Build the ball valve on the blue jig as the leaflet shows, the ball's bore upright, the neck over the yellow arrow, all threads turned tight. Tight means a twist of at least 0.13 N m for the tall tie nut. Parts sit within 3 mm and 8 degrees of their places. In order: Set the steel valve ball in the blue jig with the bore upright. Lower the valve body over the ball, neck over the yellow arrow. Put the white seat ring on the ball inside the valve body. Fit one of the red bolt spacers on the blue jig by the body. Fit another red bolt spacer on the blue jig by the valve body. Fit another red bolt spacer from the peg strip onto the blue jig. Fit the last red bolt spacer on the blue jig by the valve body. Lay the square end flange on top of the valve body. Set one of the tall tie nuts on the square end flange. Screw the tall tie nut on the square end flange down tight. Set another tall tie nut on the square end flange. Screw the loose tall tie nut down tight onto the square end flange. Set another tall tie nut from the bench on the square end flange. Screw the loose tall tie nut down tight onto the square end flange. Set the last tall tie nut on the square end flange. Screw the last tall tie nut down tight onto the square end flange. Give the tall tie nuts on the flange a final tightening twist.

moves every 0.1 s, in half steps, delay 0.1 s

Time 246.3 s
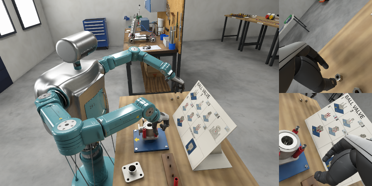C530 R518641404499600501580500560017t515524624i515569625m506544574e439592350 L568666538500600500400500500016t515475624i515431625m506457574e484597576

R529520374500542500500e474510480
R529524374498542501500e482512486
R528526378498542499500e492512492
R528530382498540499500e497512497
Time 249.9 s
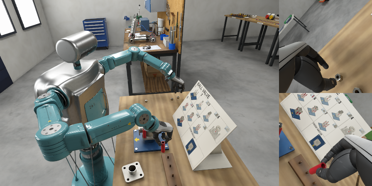C530 R517637386500600499593500537005t515533624i516560624m507545562e430590344 L568666538500600500400500500016t515475624i515431625m506457574e484597575

R455476616502470501500
R454480617501468502500
R454482617501468502500
R455484614502470499500
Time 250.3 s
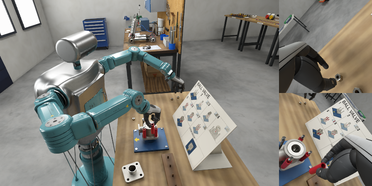C530 R507632411500600499582501557005t515533624i516560624m507545562e434586347 L569666538500600500400500500016t515475624i515431625m506457574e484597575

R454488612502472499500
R461492598501474502500e534482532
R470500573501480502500
R483504542502488499500
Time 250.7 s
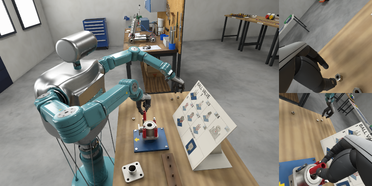C530 R499630431500600499570501571005t515533624i516560624m507545562e442583354 L568666538500600500400500500016t515475624i515431625m506457574e484597575

R492504517
hold
R500500500
hold
hold
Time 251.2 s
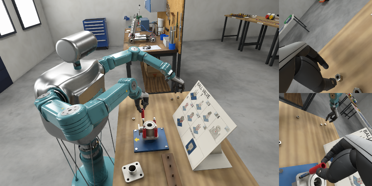C530 R497631436500600500566500575005t515533624i516560624m507545562e444582356 L569666538500600500400500500016t515475624i515431625m506457574e484597575

R501508498
R501516498
R501526498
R500534500
R500550500
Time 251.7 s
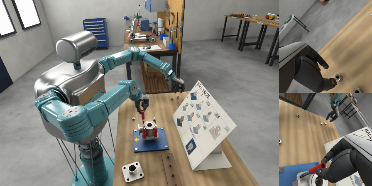C530 R497634436500600500567500575005t515533624i516560624m507545562e444584356 L569666538500600500400500500016t515475624i515431625m506457574e484597575

R500562500
R500564500
R500556500e507522504
R500540500
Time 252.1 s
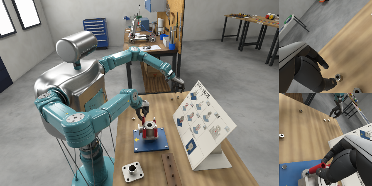C530 R497644436500600500566500575004t515533624i516560624m507545562e445590355 L569666538500600500400500500016t515475624i515431625m506457574e484597575

R500524500
hold
hold
R500500500
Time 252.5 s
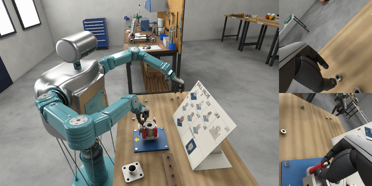C530 R497652436500600500566500575004t515533624i516560624m507545562e446592356 L569666538500600500400500500016t515475624i515431625m506457574e484597576

hold
hold
Rt501504499i501497499
Rt500499500i500499500
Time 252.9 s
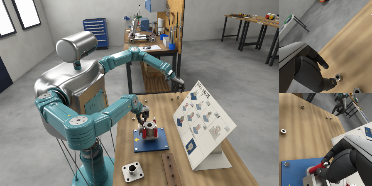C530 R497652436500600500567500575004t515533624i516560624m507545562e446593356 L569666538500600500400500500016t515475624i515431625m506457574e484597576

Ri500501500
Rt500498500i500501500
Rt500498500i500502500
Rt500498500i500502500
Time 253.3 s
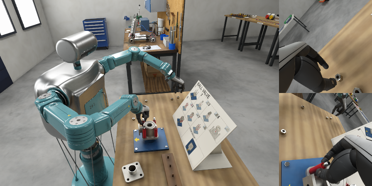C530 R497652436500600500567500575007t515531624i516562625m507545562e446593356 L569666538500600500400500500016t515475624i515431625m506457574e484597576

hold
Rt500498500i500502500m500499505
R500490500t500497500i500503500m500498507
R500468500m500499509
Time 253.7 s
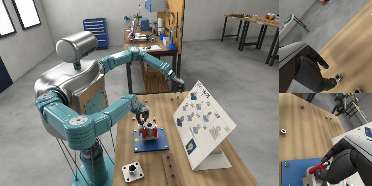C530 R497651436500600500567500575010t515529624i516564625m507544565e446592356 L569666538500600500400500500016t515475624i515431625m506457574e484597576

R499452498500502500500i499502501
R498446494m500500504
R493454475499506502500t500493500i500507500
R486472444501512502500t500487501i500512500m499500502
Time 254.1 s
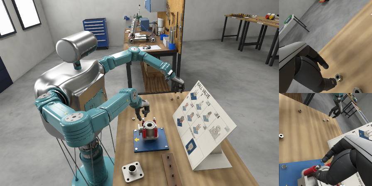C530 R497643435500600500567500574013t515527624i515567626m507543572e444588355 L569666538500600500400500500016t515475624i515431625m506457574e484597576

R478490413500518500500i500511500e431498445
R471502388500524500500e410500438
R468510376500526500500
R467516374500528500500
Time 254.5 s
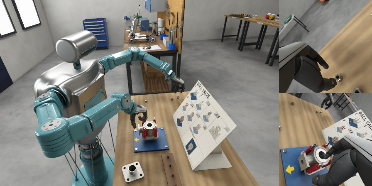C530 R492640415500600500578500563031t515514625i515579625m506543574e431587345 L569666538500600500400500501016t515475624i515431625m506457574e484597575

R468526376498528501500
R470536378498528501500
R471548388499526502500
R475562403499524502500
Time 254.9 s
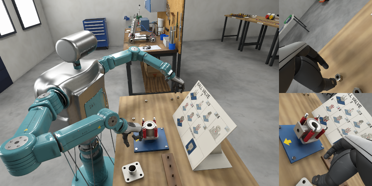C530 R485646389500600500589500546032t515514625i515579625m506543574e408593335 L568666538500600500400500500016t515475624i515431625m506457574e484597575

R483566430498522501500
R489560461500516500500
R496540487500510500500
R499518498
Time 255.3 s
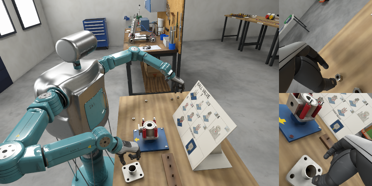C530 R482658377499600500594501534032t515514625i515579625m506543574e397599333 L568666538500600500400500500016t515475624i515431625m506457574e484597575

hold
R500500500
hold
R500502500
R501514502
R503528503499500498500t500505500i500497500
